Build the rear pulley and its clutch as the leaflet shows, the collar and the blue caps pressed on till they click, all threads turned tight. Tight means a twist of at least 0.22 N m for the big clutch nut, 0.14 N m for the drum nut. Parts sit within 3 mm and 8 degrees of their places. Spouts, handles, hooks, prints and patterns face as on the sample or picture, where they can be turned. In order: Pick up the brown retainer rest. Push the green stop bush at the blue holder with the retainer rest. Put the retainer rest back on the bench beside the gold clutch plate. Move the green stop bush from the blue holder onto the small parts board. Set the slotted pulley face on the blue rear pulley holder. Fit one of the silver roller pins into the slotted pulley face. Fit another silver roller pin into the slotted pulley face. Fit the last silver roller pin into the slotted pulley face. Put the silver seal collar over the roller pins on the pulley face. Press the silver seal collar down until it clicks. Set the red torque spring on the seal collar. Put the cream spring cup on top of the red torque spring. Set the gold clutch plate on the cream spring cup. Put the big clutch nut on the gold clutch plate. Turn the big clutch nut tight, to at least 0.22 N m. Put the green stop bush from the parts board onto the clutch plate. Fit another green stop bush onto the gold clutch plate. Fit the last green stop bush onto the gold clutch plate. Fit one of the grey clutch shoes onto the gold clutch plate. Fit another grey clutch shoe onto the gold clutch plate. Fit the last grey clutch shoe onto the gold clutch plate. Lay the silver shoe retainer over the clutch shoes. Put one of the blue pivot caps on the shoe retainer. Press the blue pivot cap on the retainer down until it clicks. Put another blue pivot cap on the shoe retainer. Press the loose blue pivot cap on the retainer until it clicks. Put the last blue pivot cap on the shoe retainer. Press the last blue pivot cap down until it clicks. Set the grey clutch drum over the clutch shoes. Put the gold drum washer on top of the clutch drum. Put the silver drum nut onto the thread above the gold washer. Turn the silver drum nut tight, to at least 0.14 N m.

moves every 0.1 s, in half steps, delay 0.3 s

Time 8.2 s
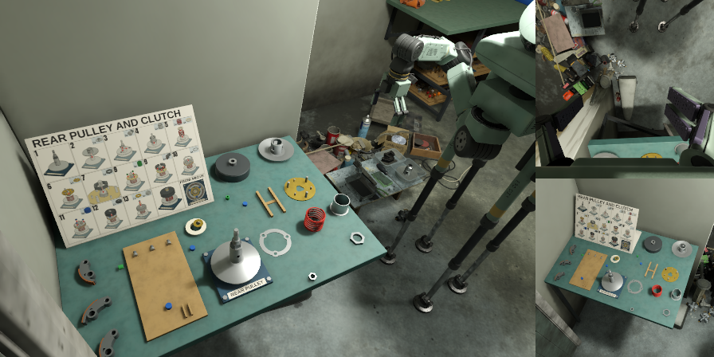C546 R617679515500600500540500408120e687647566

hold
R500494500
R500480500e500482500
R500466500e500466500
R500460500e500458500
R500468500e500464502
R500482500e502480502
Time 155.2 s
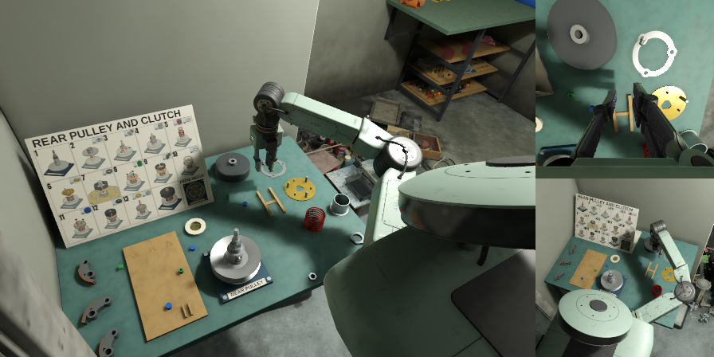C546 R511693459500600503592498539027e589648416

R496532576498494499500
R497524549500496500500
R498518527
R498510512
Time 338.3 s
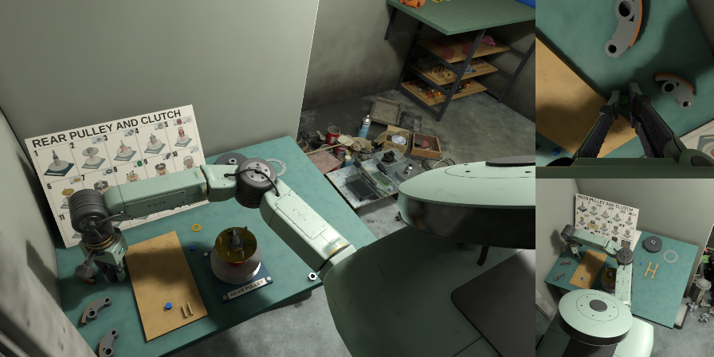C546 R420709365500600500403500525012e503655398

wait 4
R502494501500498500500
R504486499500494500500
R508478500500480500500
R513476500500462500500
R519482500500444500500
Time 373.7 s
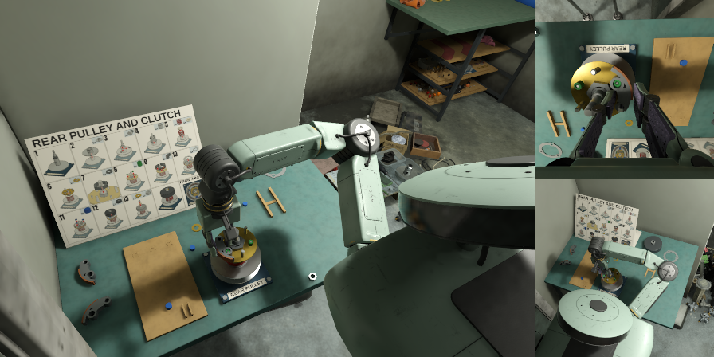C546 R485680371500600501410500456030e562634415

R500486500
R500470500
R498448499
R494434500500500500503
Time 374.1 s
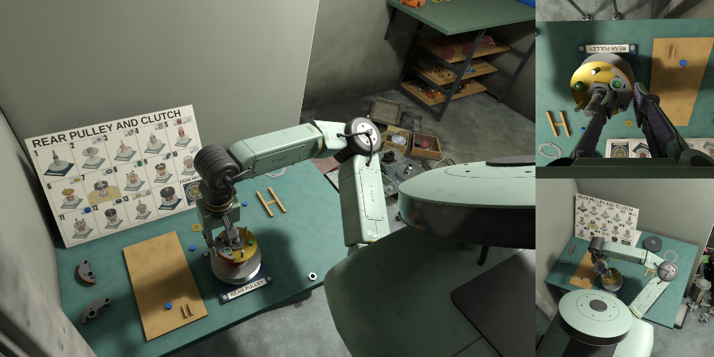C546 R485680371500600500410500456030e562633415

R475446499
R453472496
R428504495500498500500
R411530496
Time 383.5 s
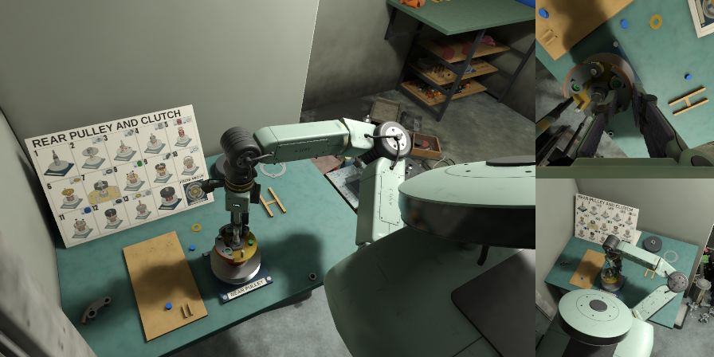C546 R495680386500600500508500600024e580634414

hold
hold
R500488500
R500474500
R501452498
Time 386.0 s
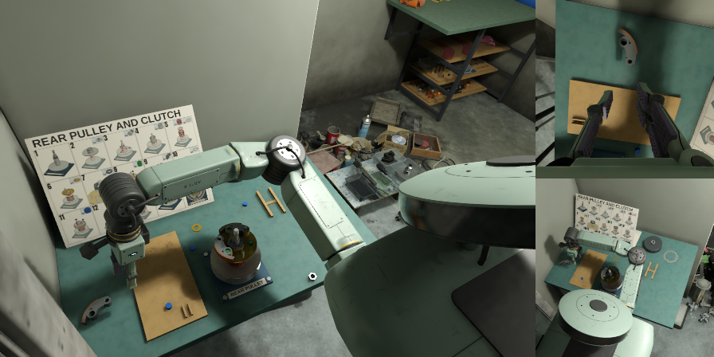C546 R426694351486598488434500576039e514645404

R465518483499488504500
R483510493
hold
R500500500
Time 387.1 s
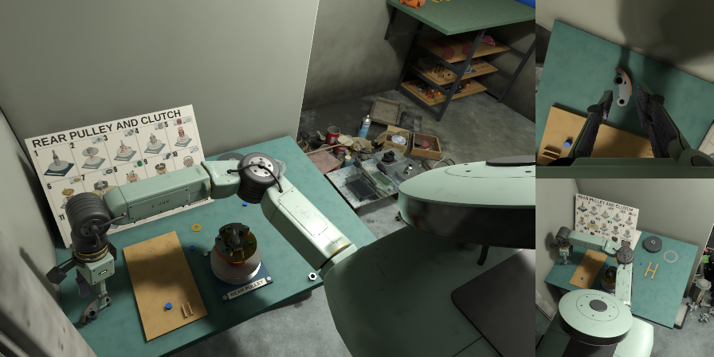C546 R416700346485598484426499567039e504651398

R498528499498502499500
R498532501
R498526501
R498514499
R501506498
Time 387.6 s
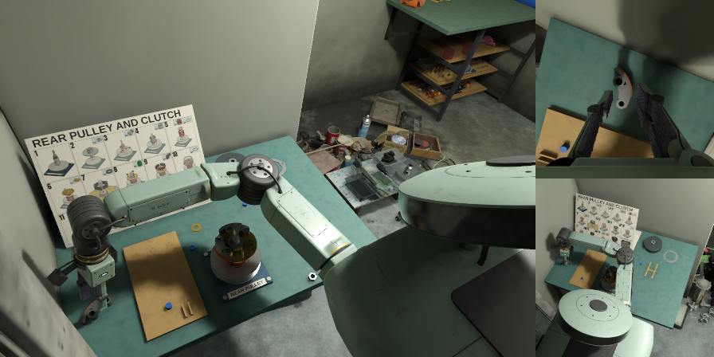C546 R415704346485597483426500568039e504654398

hold
hold
R500500500500500500481
hold
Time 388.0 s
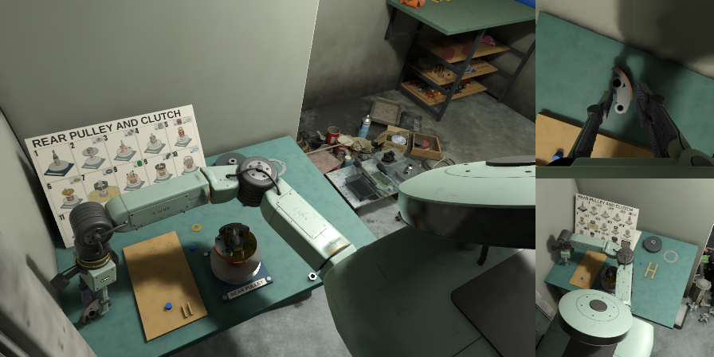C546 R415707346485597483426500568039e504655398

hold
hold
hold
hold
hold
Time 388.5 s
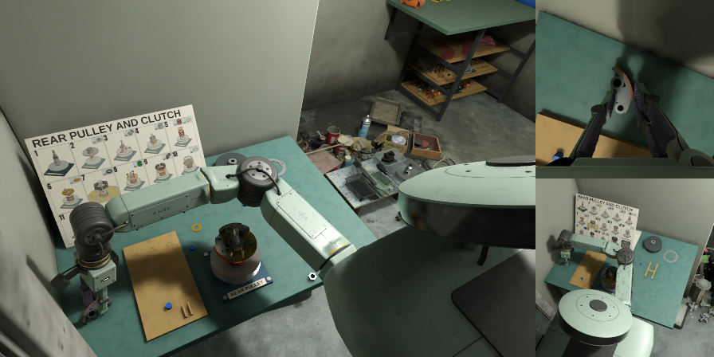C546 R415707346485597483426500568025e504655398

R500500500500500500493
hold
hold
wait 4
R500500500500500500504
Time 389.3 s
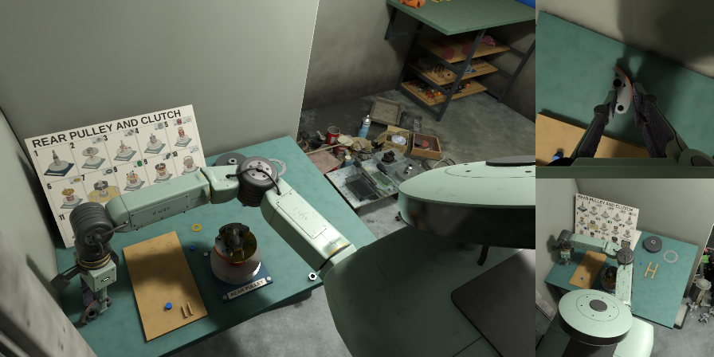C546 R415707346485597483426500568024e504655398

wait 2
R500494500500498500500
R499486502500492500500
R499480502500478500500
R501480502500462500500
R503484505500442500500
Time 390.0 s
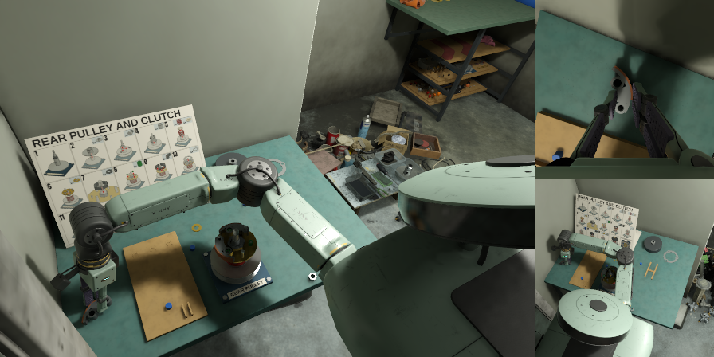C546 R415706346485597483425500566024e504654398

R503490505498428499500
R501494504498424499500
R501494504499422502500
R502498507499430502500
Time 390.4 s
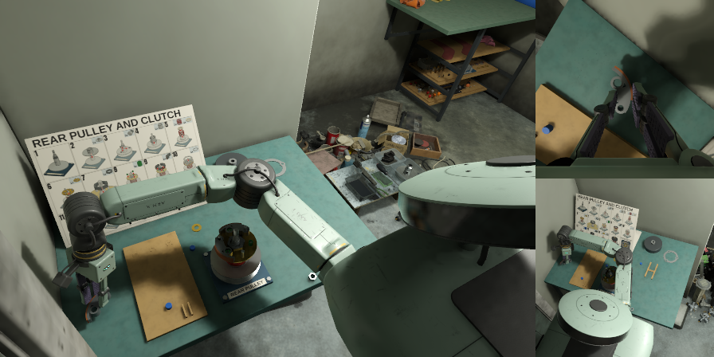C546 R416703347494597478405501530024e501656396

R503504505500442500500
R501508502500460500500
R499506502502480501500
R499502502502492501500
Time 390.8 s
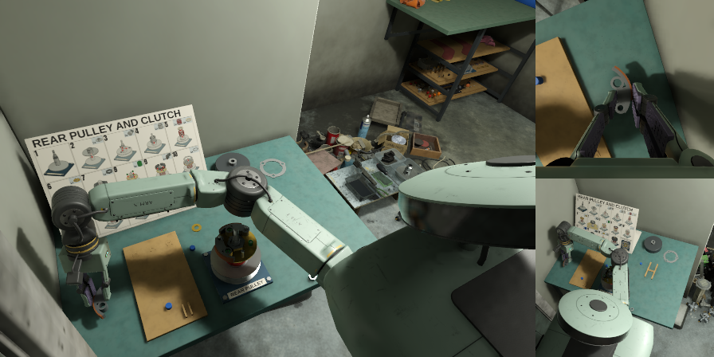C546 R416702348505597477402500478024e497658391

R500500500
hold
hold
hold
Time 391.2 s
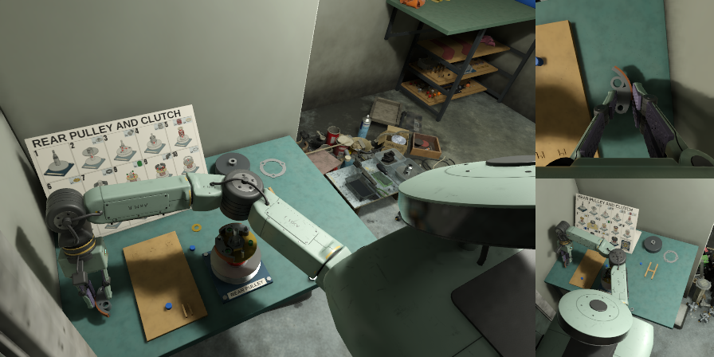C546 R416703348507597479405500469024e496658390

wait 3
Re502478499
Re507460498
Re509462499
Re505474497
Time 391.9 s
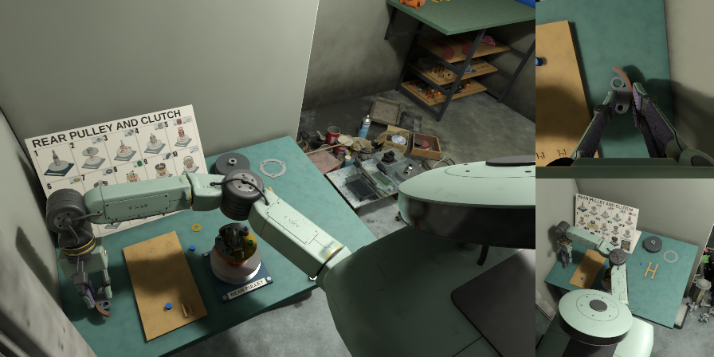C546 R416704348507597479405501469024e496656390

hold
hold
hold
R500504500
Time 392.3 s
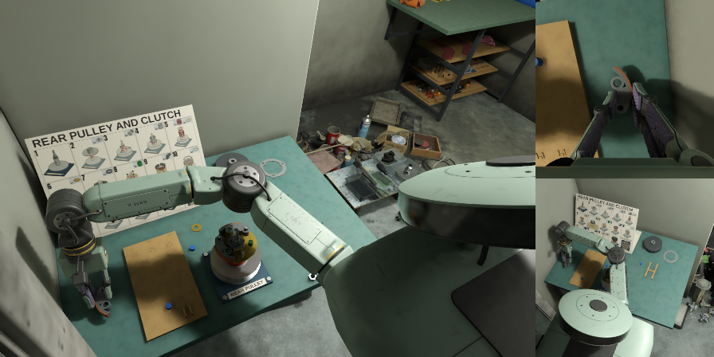C546 R416704348507597479405500469024e497651390

R500510500498498499500
R500514500
R500514500
R500508500
R500504500
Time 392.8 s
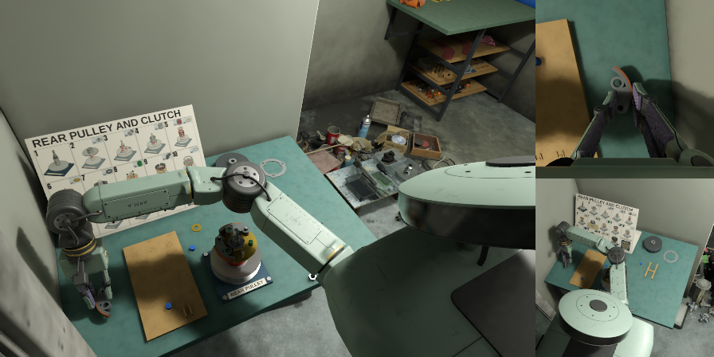C546 R416705348508597478405500468024e497652390

hold
hold
R500500500500500500510
hold
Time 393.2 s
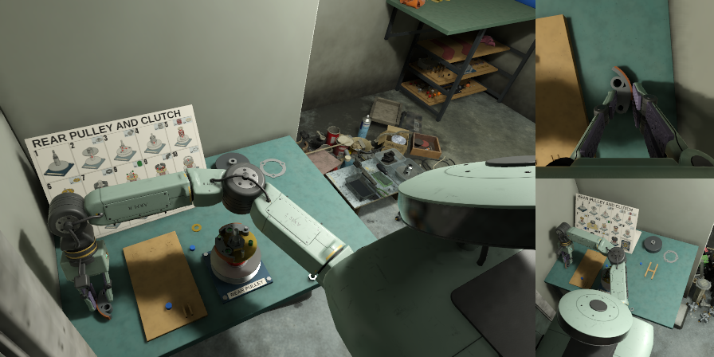C546 R416707348508597478405500468024e497653390

hold
hold
hold
hold
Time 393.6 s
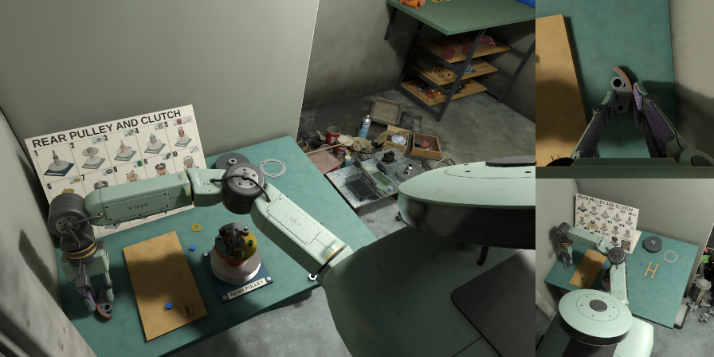C546 R416707348508597478405500468033e497653390

R502492501504500501500
R502482501508500502504
R501470498517500507500
R499468496526502510500
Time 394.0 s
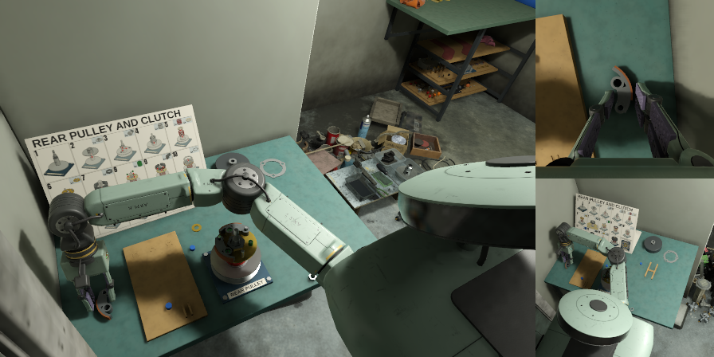C546 R416706348507597479405500468035e497652390

R501474496525502508500
R501484498519500506500
R500492500511500504500
hold
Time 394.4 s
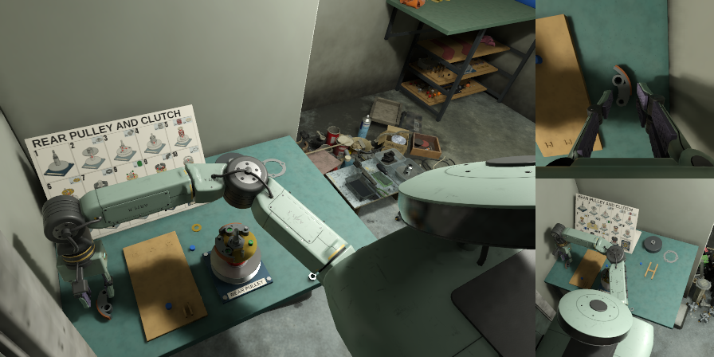C546 R416700347502600494405500469039e497644388

hold
hold
hold
hold
hold
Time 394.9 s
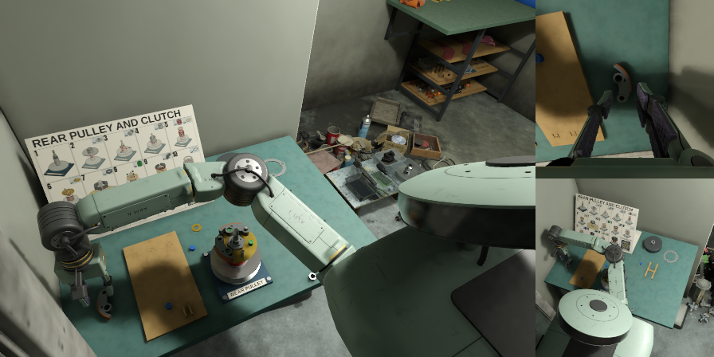C546 R416699347500600500405500469039e497642387

R500510500
R500518500
R498528499
R498532499
R501526498
R501516498
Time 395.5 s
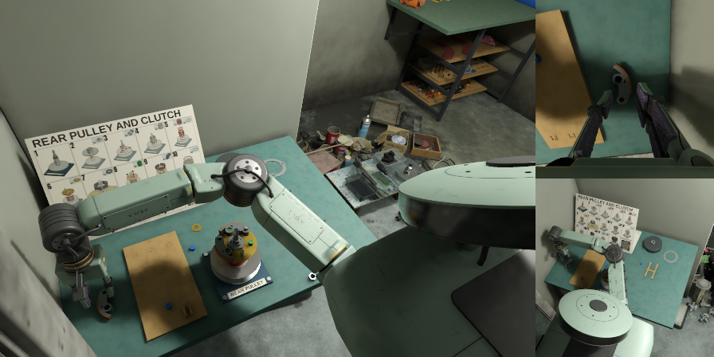C546 R416702347500600499405500469039e497644387

R500506500
hold
R500500500502500501481
hold
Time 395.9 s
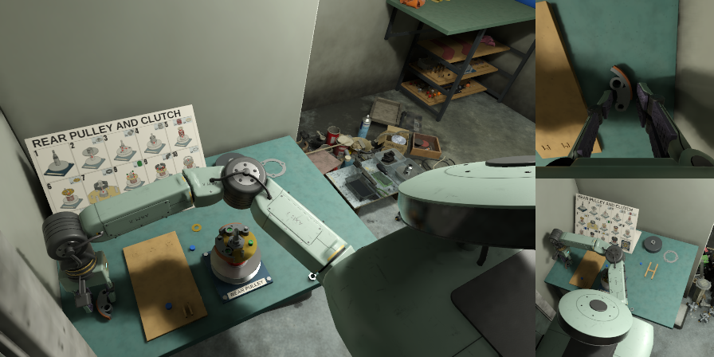C546 R416707347500600499405500469039e497646388

hold
hold
hold
hold
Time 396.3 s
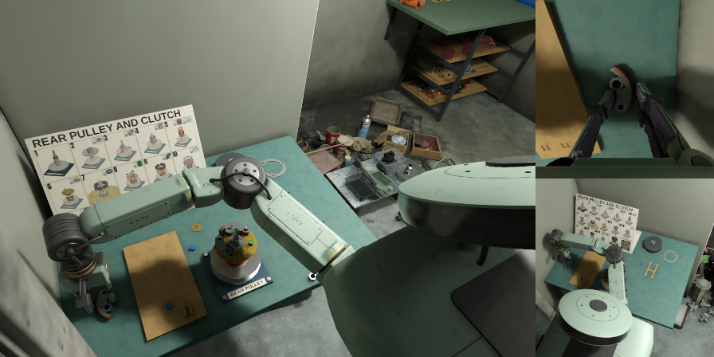C546 R416707347500600500405500469028e497645388

R500500500498500499493
hold
hold
hold
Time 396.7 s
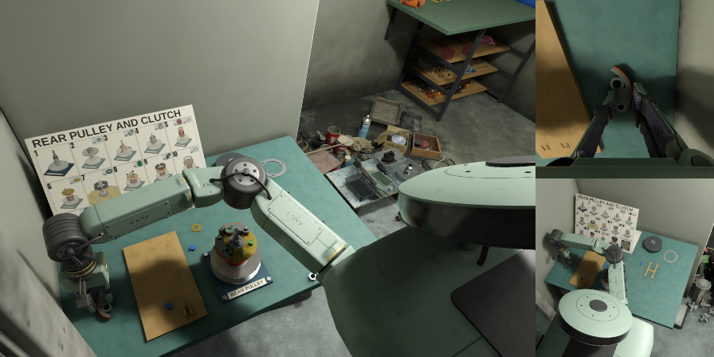C546 R416707347500600500405500469025e497646388

hold
R504492501500502500500
R508482502501510498504
R521470506500528500500
R535462509500548500500
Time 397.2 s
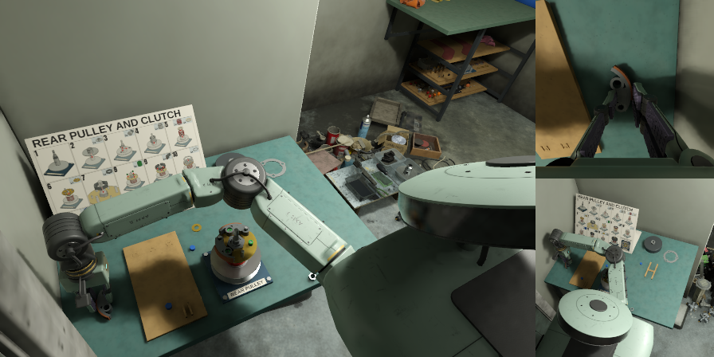C546 R416706347500600500404500471024e497645388

R550460513500566500500
R560462516501580498500e546476535
R564464516501584498500e544498541
R564464517501588498500e549494538
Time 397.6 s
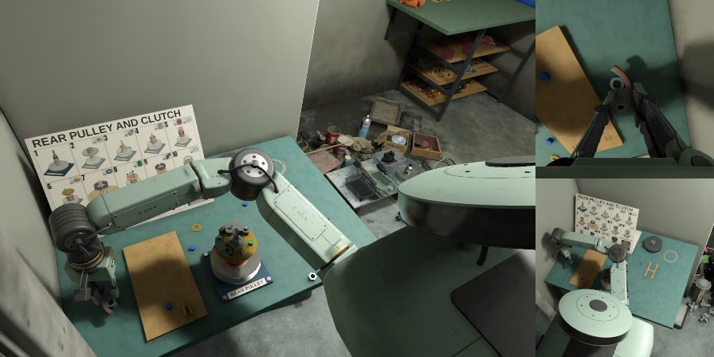C546 R424699349500600500400500504024e504639392

R564464517499588498500e550496536
R566462518499588498500e551490532
R564464517501586498500e552484528
R564462516501588498500e553488527
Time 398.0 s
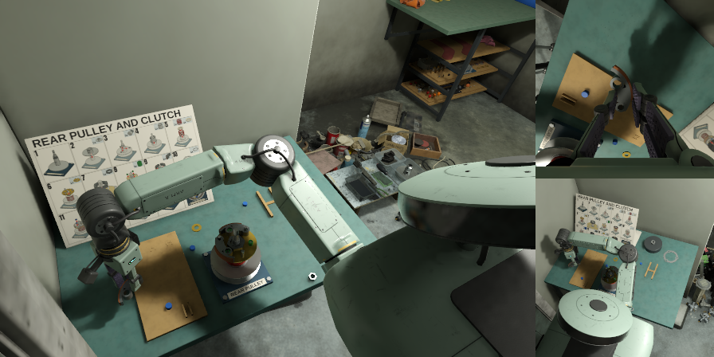C546 R438691353500600500423500564024e514637401

R564462516500588500500e556482521
R564464517501586498500e554490523
R566462518501588498500e557486520
R564464517499588498500e557488518
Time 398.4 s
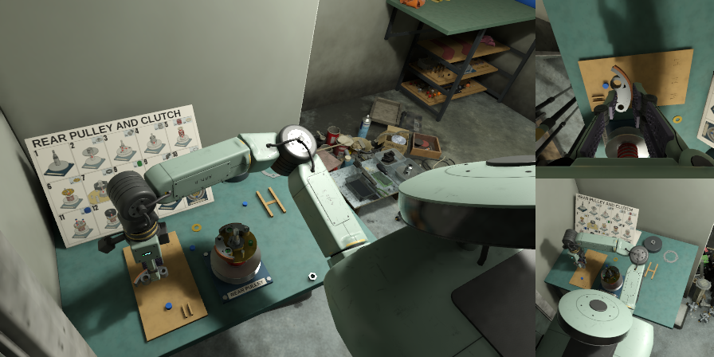C546 R452683357500600500479500598024e527634406

R564464517501586498500e559486514
R564462517501588498500e564478509
R564462516500588500500e562488511
R564462516500588500500e565488507
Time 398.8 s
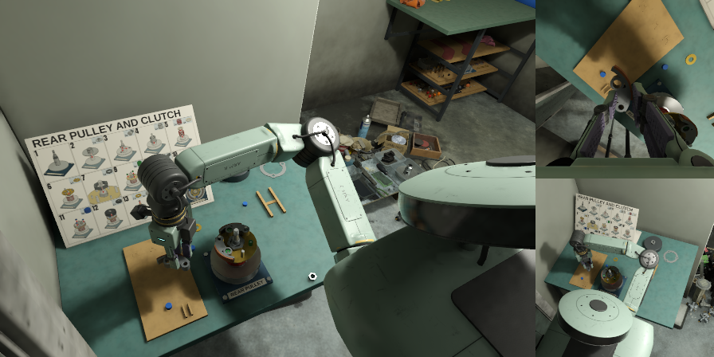C546 R466676361500600500544500590024e540631410

R566464518499588498500e563492507
R564464517499586498500e568482498
R564468517501588498500e567488500
R562474517501586498500e568490496
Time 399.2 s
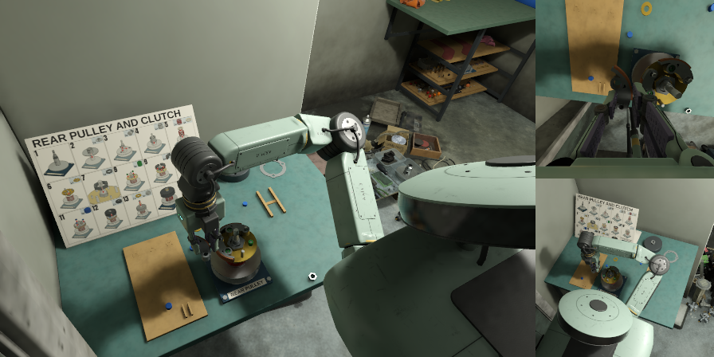C546 R480668364500600500590500544024e554628412

R560488516500584500500e579480487
R558504516500580500500
R548526513498564499500
R535542509499546498500
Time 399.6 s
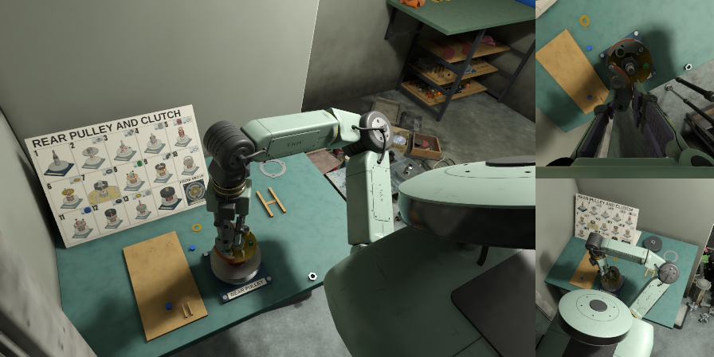C546 R494663368500600500598500479024e571624411

R519540506501528498500
R508528502500512500500
R504516501500504500500
hold
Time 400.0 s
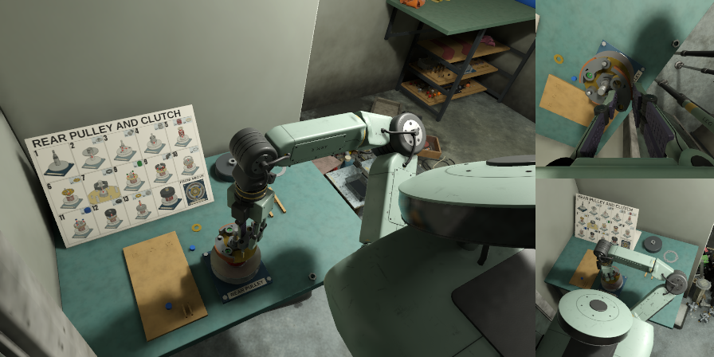C546 R502670370500600500583500445024e583622407

hold
hold
hold
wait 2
R500500500
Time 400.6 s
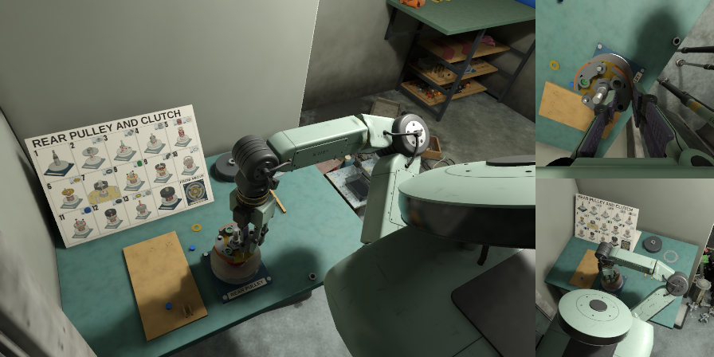C546 R503672370500600500582500443024e584623407

R500504500500498500500
R500508500
R500510500500498500500
R501508498
R501504498
R500502500
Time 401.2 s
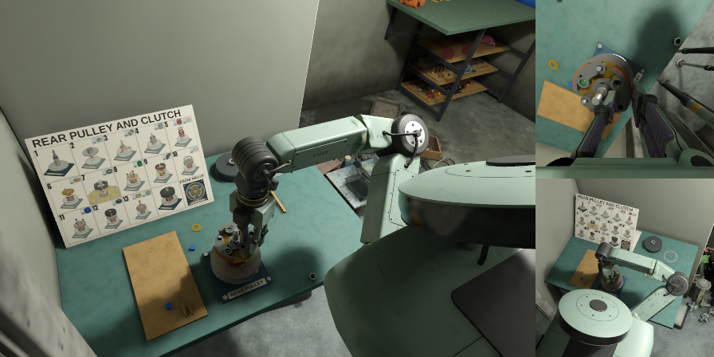C546 R503674370500600500583500444024e584624408

Re498508506
hold
hold
R500508500
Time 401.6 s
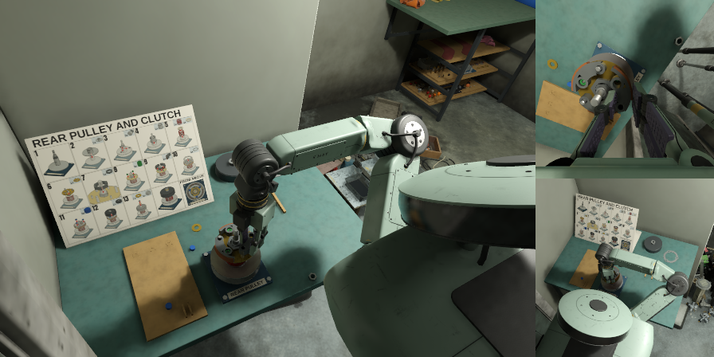C546 R503675370500600500583500444024e584624408

R500516500
R500522500
R500522500
R500512500
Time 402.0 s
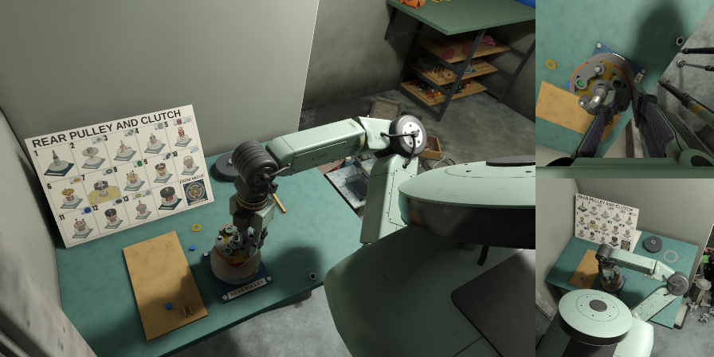C546 R503677370500600500583500444024e584625409

R500504500
hold
hold
R500500500500500500510
